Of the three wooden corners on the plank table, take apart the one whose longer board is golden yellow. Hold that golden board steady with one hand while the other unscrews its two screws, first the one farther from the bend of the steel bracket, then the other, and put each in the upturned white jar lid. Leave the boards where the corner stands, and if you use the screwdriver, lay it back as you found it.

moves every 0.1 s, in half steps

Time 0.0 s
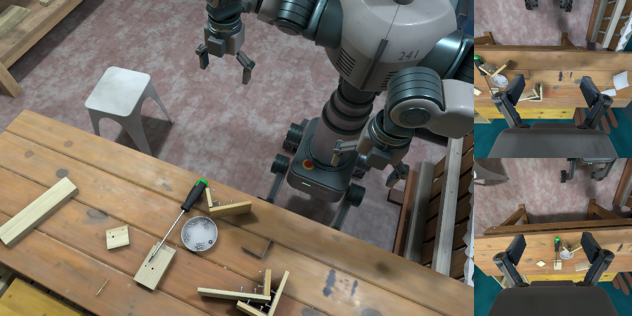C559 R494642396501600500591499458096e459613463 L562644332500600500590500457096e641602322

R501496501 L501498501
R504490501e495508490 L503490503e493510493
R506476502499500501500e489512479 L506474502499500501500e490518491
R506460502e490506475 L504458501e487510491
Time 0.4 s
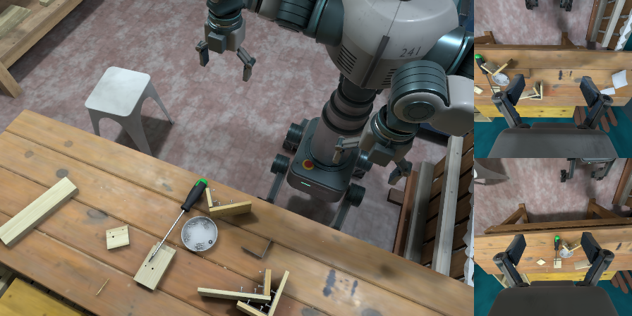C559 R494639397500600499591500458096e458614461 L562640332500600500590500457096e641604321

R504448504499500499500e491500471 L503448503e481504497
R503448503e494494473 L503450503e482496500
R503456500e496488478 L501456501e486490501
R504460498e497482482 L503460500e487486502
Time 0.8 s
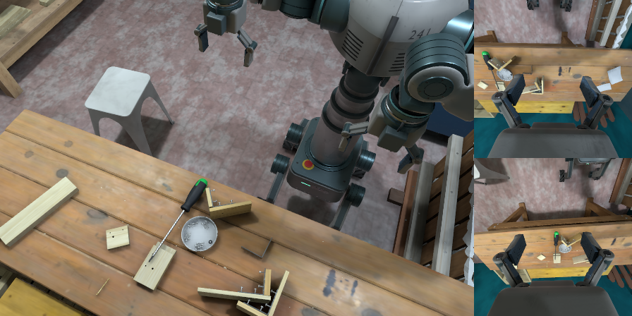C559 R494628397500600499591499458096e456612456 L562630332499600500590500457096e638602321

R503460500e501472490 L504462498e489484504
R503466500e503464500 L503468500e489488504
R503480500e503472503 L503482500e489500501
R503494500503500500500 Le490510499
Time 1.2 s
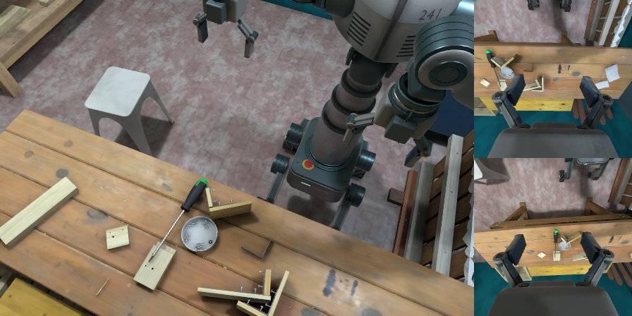C559 R494623397500600499591499458096e457606456 L562624332499600500590501457096e637600321

L501500499501500499500
hold
L503494503
hold
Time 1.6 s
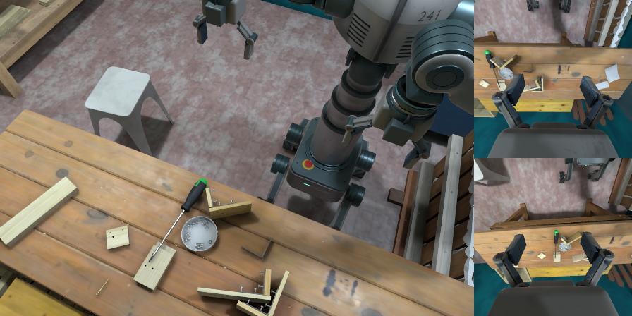C559 R494623396501600500591500458096e457606455 L562625332500600501590500457096e636601321

B499498500
B497491502
B494480504
B490469505
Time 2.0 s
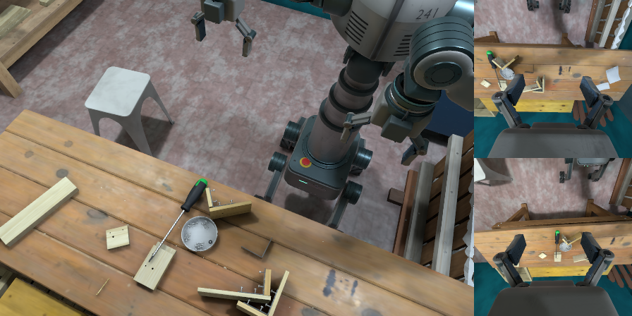C559 R492623399500600501591501459096e454606458 L561625334499600501591501458096e633601324

B487460506
B485453508
B483447509
B481443510
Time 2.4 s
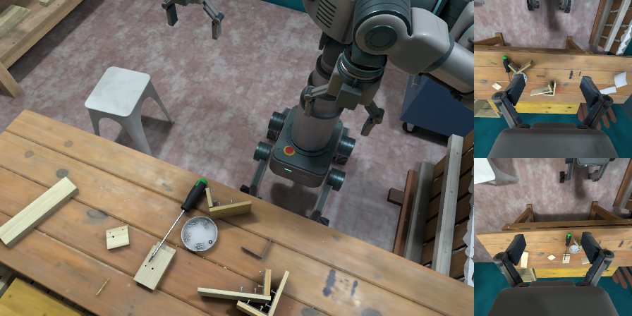C559 R474623413501600500592500461096e437606470 L544625350500600501592500460096e619601340

B480440511
B480438511
B481438511
B481440510
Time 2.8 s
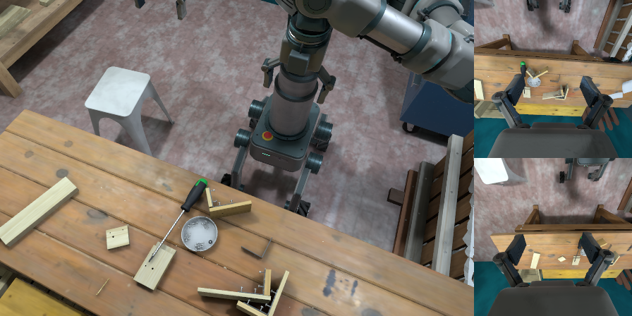C559 R454623428501600500593500464096e415606482 L526625368500600501593500463096e602601360

B482444509
B483449509
B486456508
B488464506
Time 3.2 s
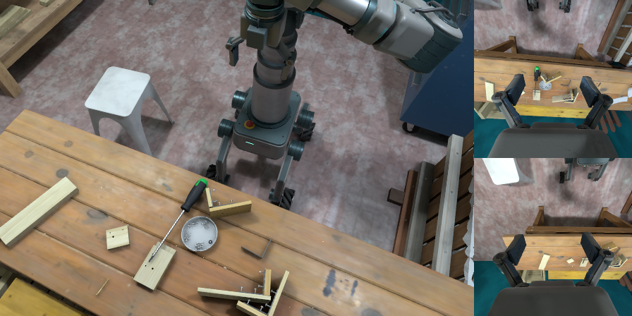C559 R438623439501600500594499467096e396606493 L511625381501600500594500466096e587601376

B491473504
B494483503
B498493501
hold
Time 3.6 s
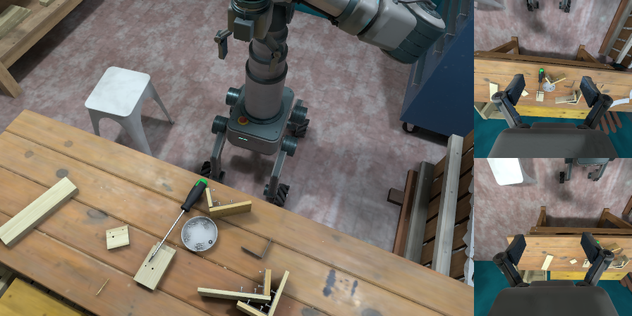C559 R432623443501600500595499467096e389605496 L506625385500600501594500466096e582601382

hold
hold
hold
R493500505499500499500
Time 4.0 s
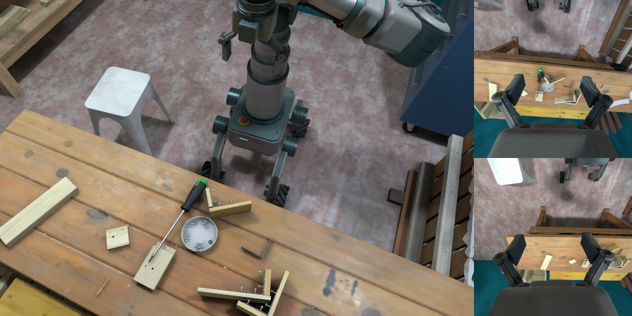C559 R433623442500600500595500468096e390606497 L507625385500600501594500466096e582601382

hold
hold
hold
hold
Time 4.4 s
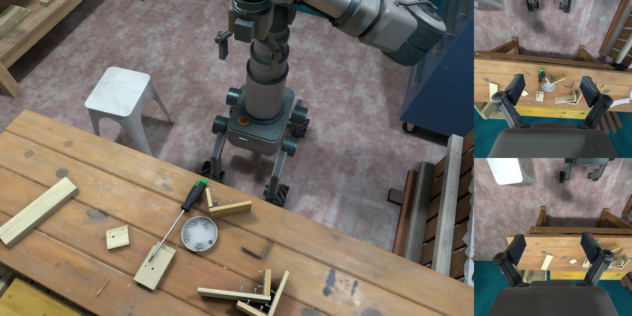C559 R432623443501600500595499467096e389606498 L506625385500600501594500466096e581601382

R527516479490518472464 L504524474506464502460e521486503
R550538456481536443500 L505550446512428505460e537472506
R554544449480544432500 L507558434512416505460e533480505
R553542446483546434500 L506556433509414505462
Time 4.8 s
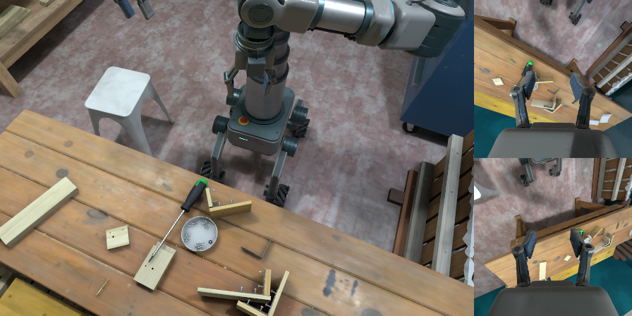C559 R441632433537591483575460447060e388612506 L507635374496600507599503517054e587597383

R554540449488546436500 L506556433509414505500
R554540449490544435500 L507558432506416505500
R552540447495544437500 L507558432504418504500
R552542450499546438500 L507560434504420504500
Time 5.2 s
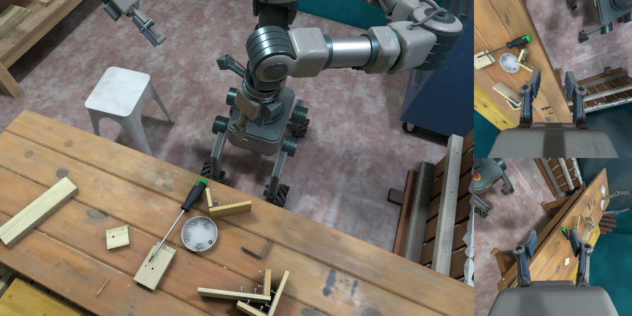C559 R451640422563569464535434434060e389617514 L507647360489599508575503566045e589603381

R551542449503546439500 L506560433503420505500
R551540449505544440500 L507558432500422506500
R549540447508544443500 L507558432500424506500
R549542450509544444500 L507560434500424506500
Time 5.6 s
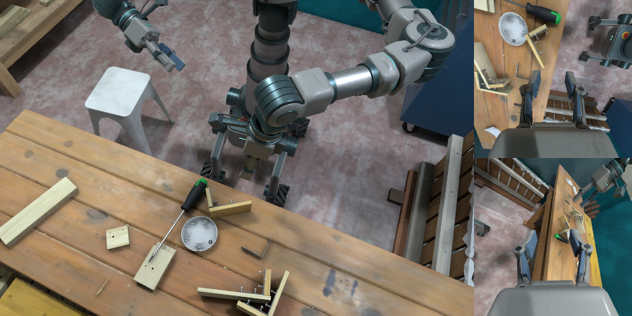C559 R463651408572537441474435429060e389623513 L508662343482598501518502598045e590610380

R549542450511542446500 L505562443501426501500
R548540449511542448500 L506564454504432498500
R548540449510542450500e504512408 L504568474503458500500
R549540450510542453500e512528399 L505568491
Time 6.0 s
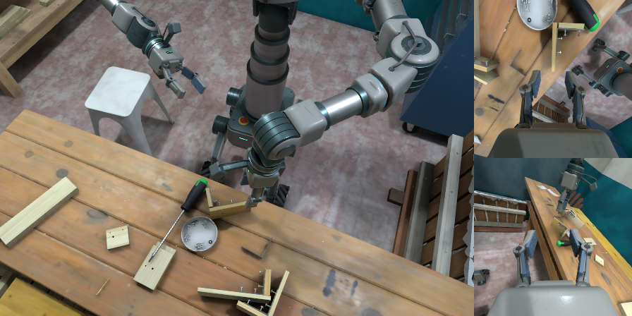C559 R473661396560515422432459439060e389628498 L508677335483599497479499598045e586617380

R547546450513544455500 L503542500
R545546449513544458500
R547546450510544461500
R545546452509546465500 L503498503
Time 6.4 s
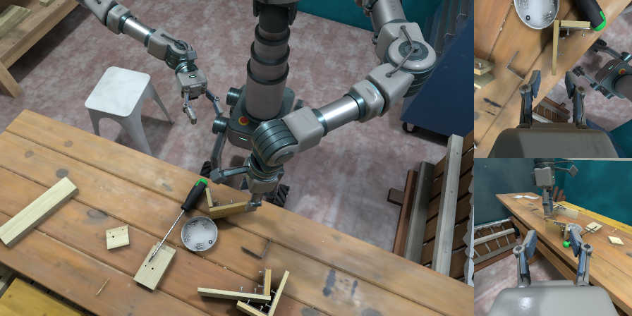C559 R482671384536507407408488464060e396642476 L508681335483598496479500598045e586620380

R542546452505550470500
R540546452503552473500
R531550456500556479500e608592427
R519554461498564487500
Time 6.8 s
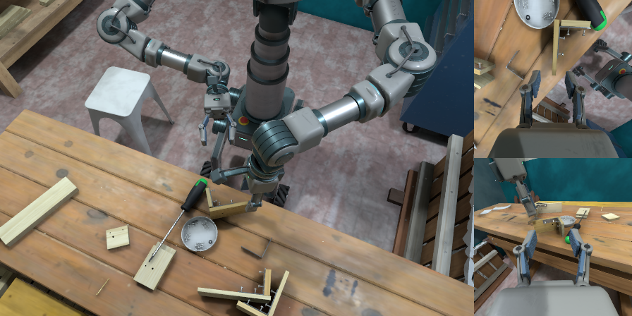C559 R488681375504504400400505497060e415662459 L508681335483598496479500598045e586620380

R505556467492576503500
R493558475491582516500
R490560481494554513500
R490556481498520506500e552518490
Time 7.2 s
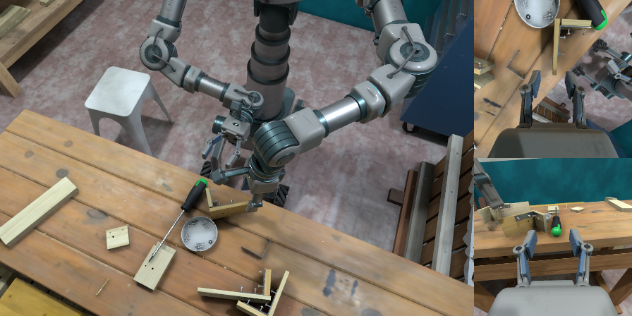C559 R487696367454496411411500546060e443678451 L509681335483598497479500598045e586620380

R491534489
hold
R499498501
hold
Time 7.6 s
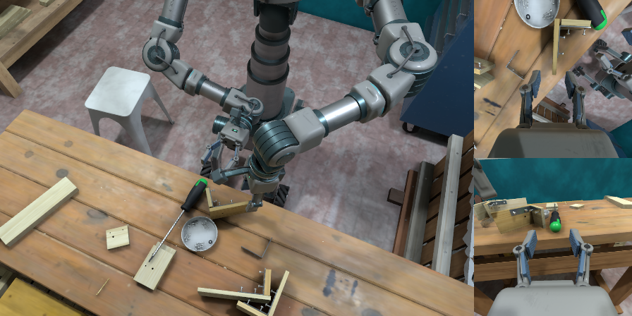C559 R486699366454496411411500546060e445678450 L509681335483598497479500598045e586620380

hold
hold
R499496504 L499494504
R498494506 L498492506
hold
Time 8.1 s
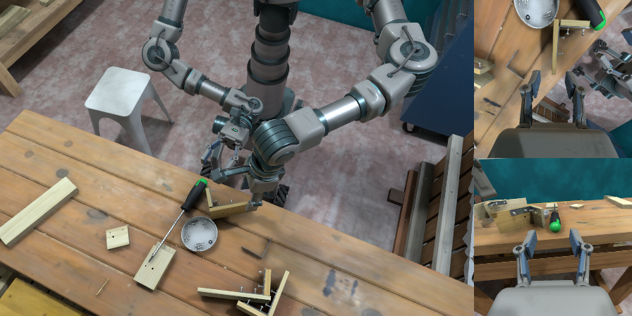C559 R486698366454496411411500546060e445678450 L508680335483598497479500598045e586619380

hold
hold
R489500485500500500479 L499530504499500499491
R478504467 L498562506
R475506462 L496572504
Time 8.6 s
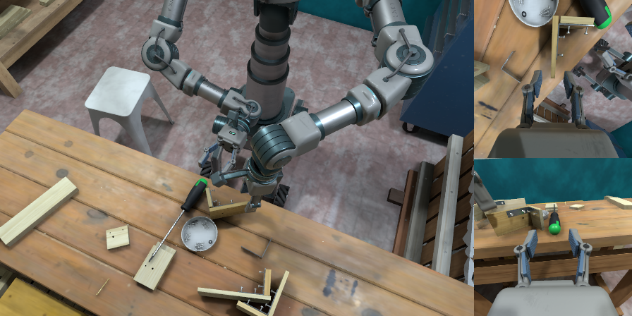C559 R484699362454496411411500546052e444678449 L508688336483599496479500598036e585623380

R478506464 L499562504
R488502481 L502542504
R496498496 L500524503
L500510503
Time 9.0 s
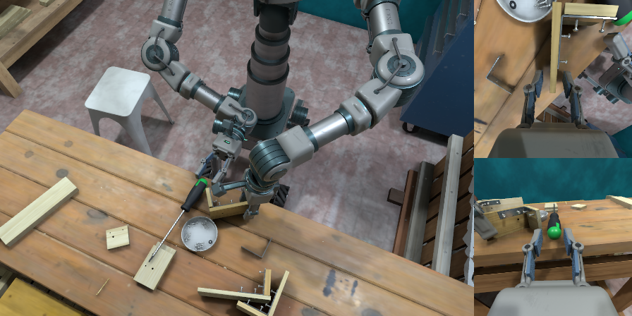C559 R481700357454496411411500546039e445677448 L508698336483599496479500598036e584628380

R497496503500502500500
hold
R500496503 L500496503500500500464
hold
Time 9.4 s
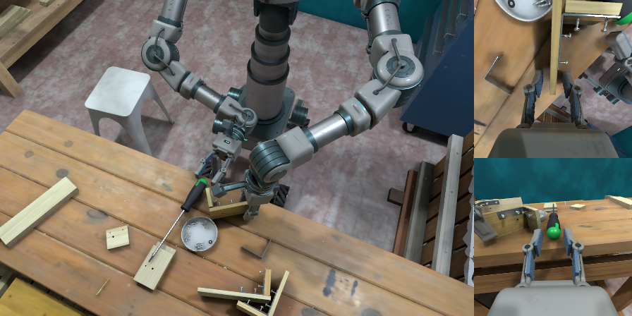C559 R481700357453496412412500547039e445677448 L508699336483599496479500598032e584629381

hold
hold
hold
hold
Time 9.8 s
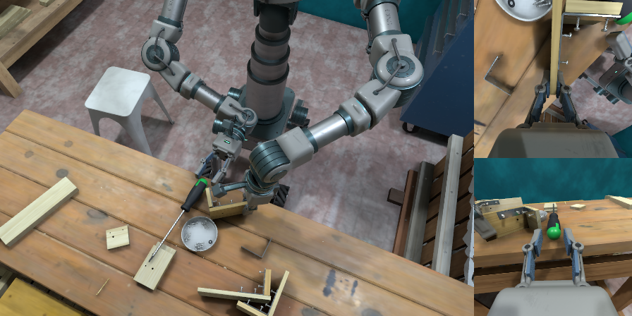C559 R481700357453496412412500547039e445677448 L508699336483599496479500598008e584629381

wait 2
L503496503
L510496506
L517496507
L520496507
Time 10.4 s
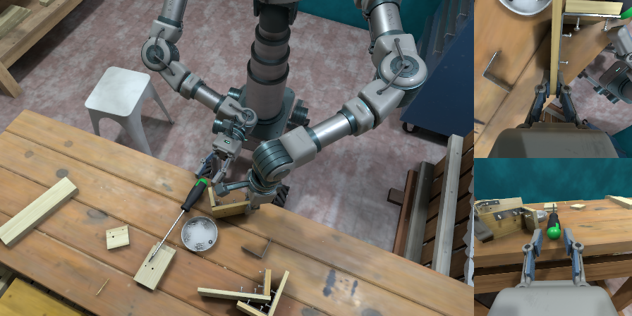C559 R481700357453496412412500547039e445677448 L510699336483599496479500598008e587628381

L516496506
hold
hold
hold
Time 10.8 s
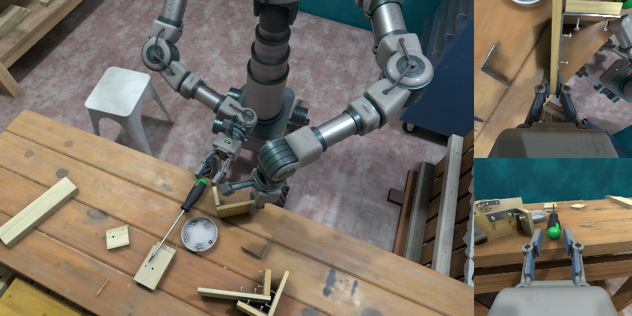C559 R481700357453496412412500547039e445677448 L513699337483599496479500598008e589628381

R491496486
R483496468
R479498463
R483498468500498500500
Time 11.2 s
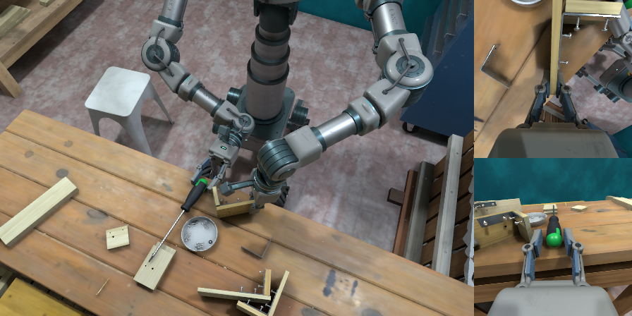C559 R478700351453496412412500547039e446675447 L512699337483599496479500598008e589628381

R486496477
R489496485
R494496492
hold
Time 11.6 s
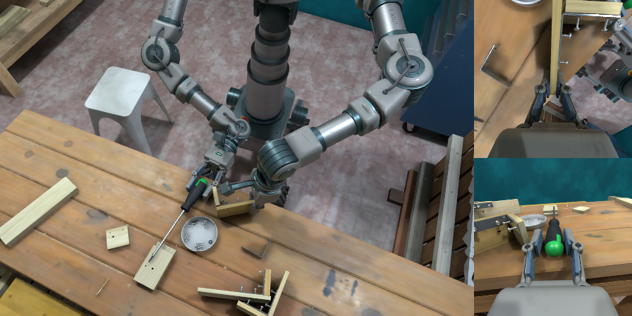C559 R475700347453496412412500547039e446674445 L512699337483599496479500598008e589628381

hold
R499496504500500500461
hold
hold
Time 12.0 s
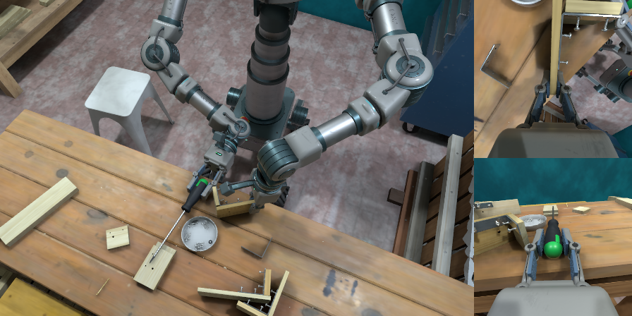C559 R475700347453496412412500547031e446674445 L512699337483599496479500598008e589628381

hold
hold
hold
R500496503
R502486507
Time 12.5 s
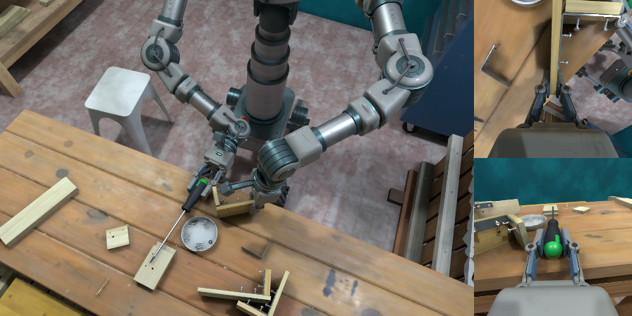C559 R475700347453496412412500547030e446674445 L512699337483599496479500598008e589628381

R505476512
R504470514
R504472514
Re497492495
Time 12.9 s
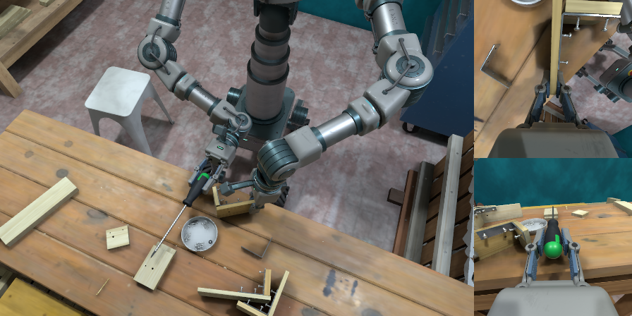C559 R477695350454497411411500546030e443673446 L512699337483599496479500598008e589628381

R499494504
hold
hold
R507488522500496500500
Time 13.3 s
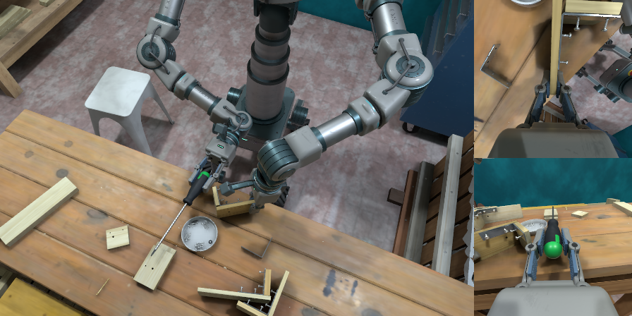C559 R477695350453496412411500547030e443673445 L512699337483599496479500598008e589628381

R515482543501492499500
R516482551501492499500
R514482550498492493500
R516484549483490459500
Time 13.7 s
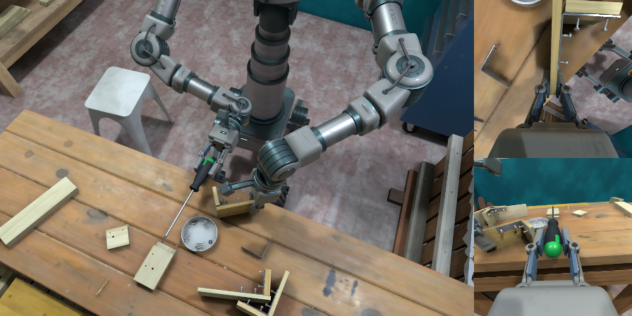C559 R480692358458498409409501542030e437673449 L512699337483599496479500598008e589628381

R516484549470490422500e484528539
R513484549466490406500e486532546
R511486547466490403500e488532553
R507490546466488403500e484528558
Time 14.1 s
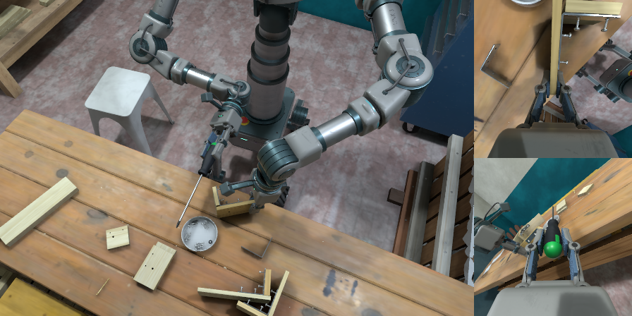C559 R484689370467501406430566525030e434680460 L512699337483599496479500598008e589628381

R499494547467486401500e476524564
R497496546471484400500e471520565
R498496544476482401500e473514564
R498496541478482401500e476510564
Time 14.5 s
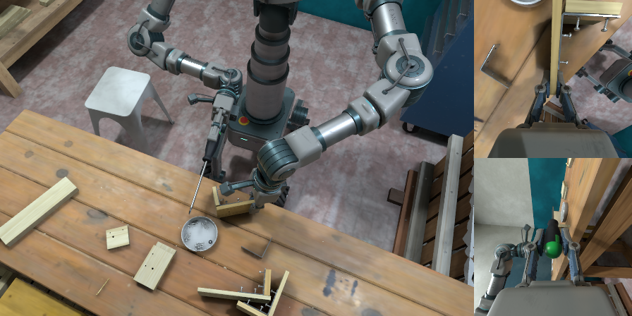C559 R484689380480501402495600502030e428685475 L512699337483599496479500598008e589628381

R498496541481482398500e477508562
R498496538487482397500e478506561
R499496537490482397500e480502559
R499496537494484396500e482498556
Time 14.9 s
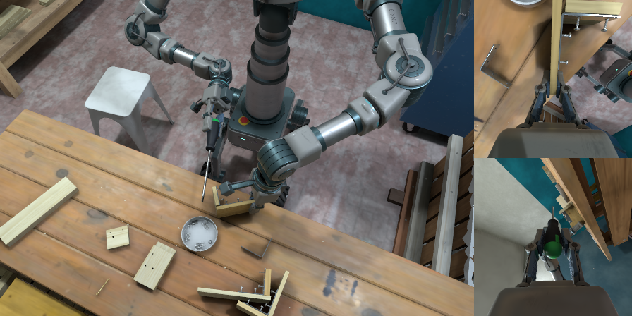C559 R484688388494500400567574496030e423686489 L512699337483599496479500598008e589628381

R499498537498482397500
R502498531502482398500
R502500525505482398500e490496547
R504504517508482398500e495498539
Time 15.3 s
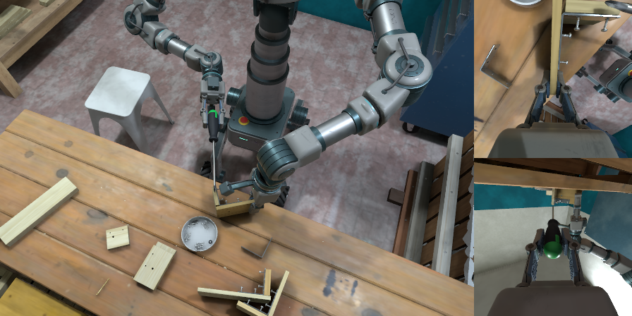C559 R485689394507501400599514507030e420685501 L512699337483599496479500598008e589628381

R508506509511482397500e504502535
R509510505518482398500e510506531
R508512499521484398500e517512529
R509510492522490399500e533524524
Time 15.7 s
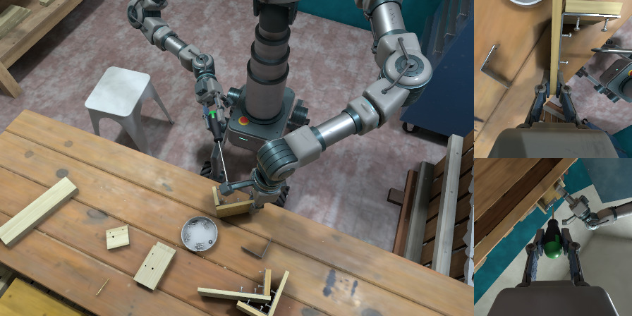C559 R486691396521501402577439516030e422687509 L512699337484599496479500598008e589628381

R512506489521496407500e544530517
R512504487514500443500
R509502487
R507498493
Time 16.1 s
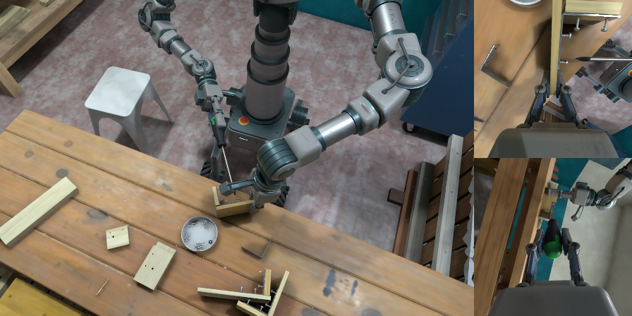C559 R488693393524500403534406508030e429691511 L512699337483599496479500598008e589628381

R503498500500500500500
hold
hold
R503496500
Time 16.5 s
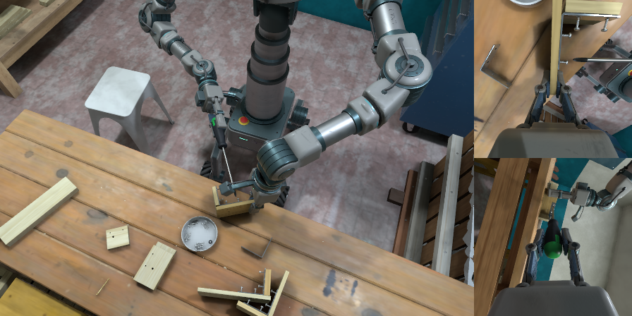C559 R489693392524500403533406508030e429692510 L512699337484599496479500598008e589628381

R507494498
R507492498
R506492500
hold
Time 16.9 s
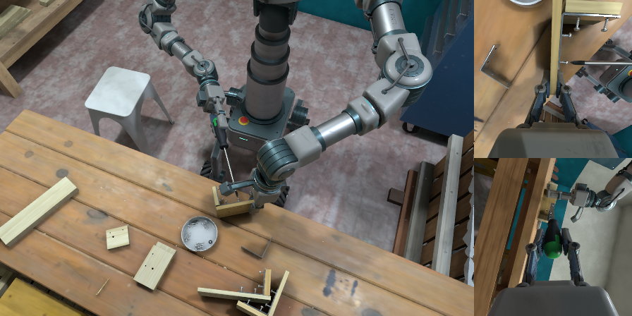C559 R490693392524500403533406508030e430692509 L512699337483599496479500598008e589628381

hold
hold
R500498500
R500500500
hold
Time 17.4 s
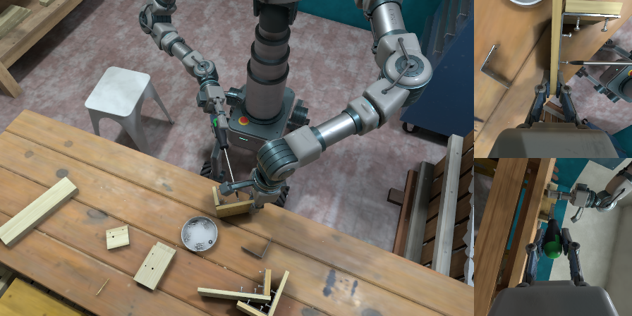C559 R490693392524500403534406508030e430692509 L512699337483599496479500598008e589628381

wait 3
R500496500
R501496499
R501496499
R503496497
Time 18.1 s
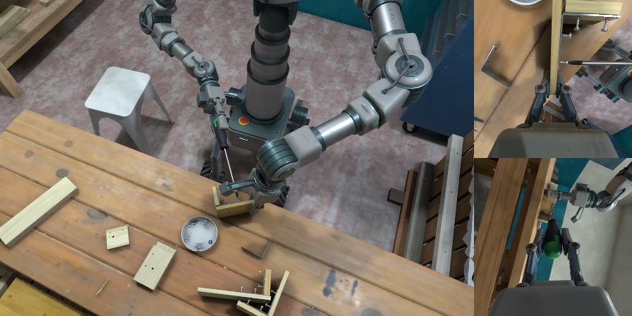C559 R490693391524500403534406508030e430692509 L512699337483599496479500598008e589628381

R503498497
R501498499
hold
hold
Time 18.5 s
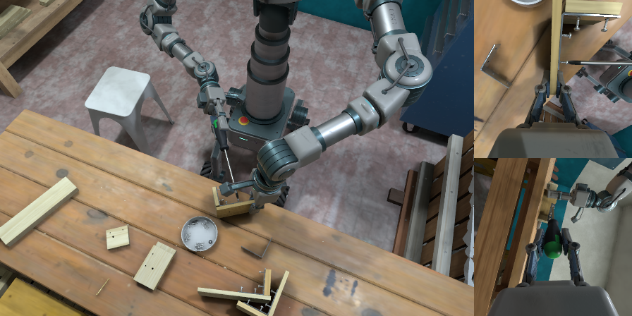C559 R490693390524500403533406508030e431692508 L512699337484599496479500598008e589628381

R504494493
R506494487499500507500
R505496488487500545500
R502498491477498586500e463476454
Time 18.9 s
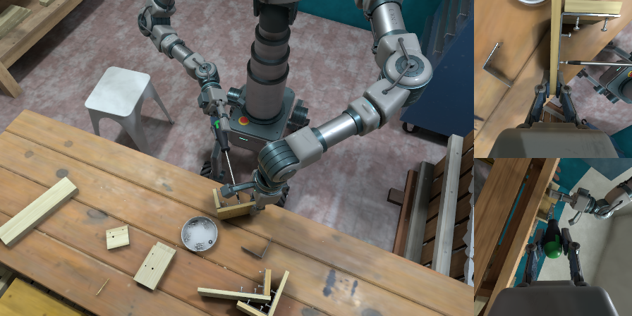C559 R491693389524500403554417513030e429692506 L513699336483599496477500597008e589628381

R501496493474498605500e453466445
R500496494473498609500
R500498494471498611500e467470452
R501496493470498610500
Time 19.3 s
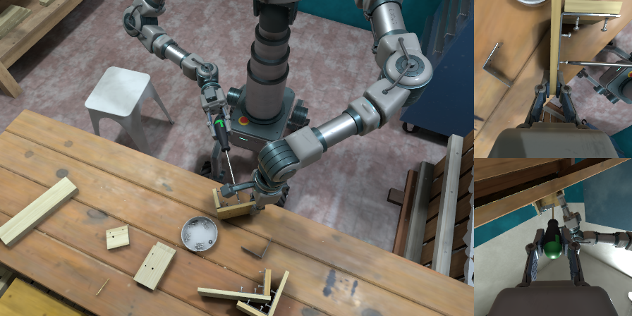C559 R490693389523500403594476523030e421685497 L513699336483599496477500597008e589628381

R501496493470498610500e473470455
R501494493470498610500
R501494493471498611500
R502494494473498609500e482472460
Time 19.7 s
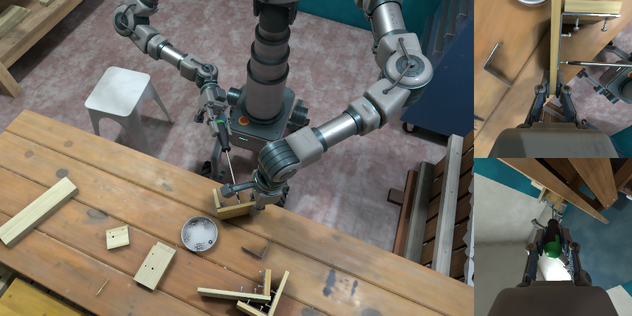C559 R490693389524500403573566518030e415679490 L513699336483599496477500597008e589628381

R502494494473498609500
R501492493471498611500
R501492493470498610500e486472461
R501492493470498610500e488470460
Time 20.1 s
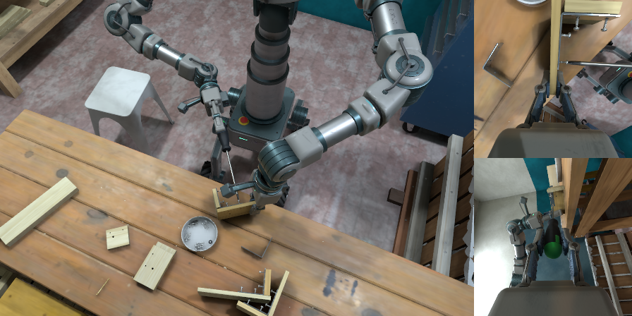C559 R490693389525501403500600500030e412673483 L513699336483598496477500597008e589628381

R502492494470498610500e492474461
R502492494468500608500e493476462
R502492494468498608500e496476462
R504490493468498608500e498474463
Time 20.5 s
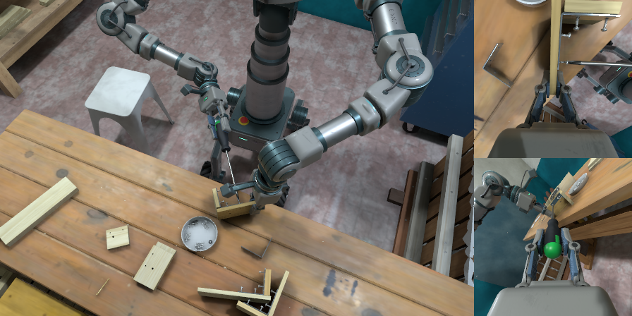C559 R489693389524502403427566483030e409668476 L513699336483598496478500597008e589628381

R505490494468498608500e499476465
R507490495467496610500e501474463
R507492495467496610500e501474463
R508492494468496608500e502472462
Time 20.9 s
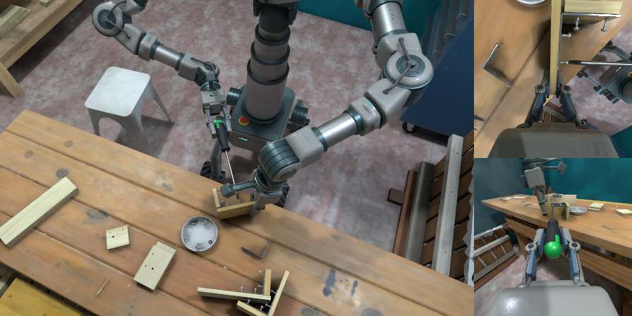C559 R490692389523501403403498477030e409663470 L513699336483598496478500597008e589628381

R508494494470494610500e502470462
R507494495470496610500e503470460
R507496495470496610500e506470460
R505496494473496609500e508468461
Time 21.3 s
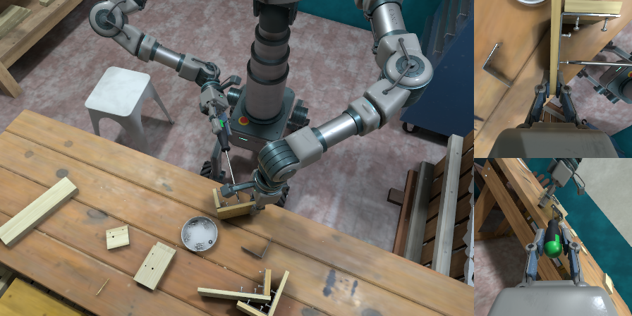C559 R490692389523500403438423485030e410658463 L513699336483599496478500597008e589628381

R505496494473498609500e510466458
R507498495470498610500e513468458
R504498496471498605500e515468459
R502496494473498599500e520460451
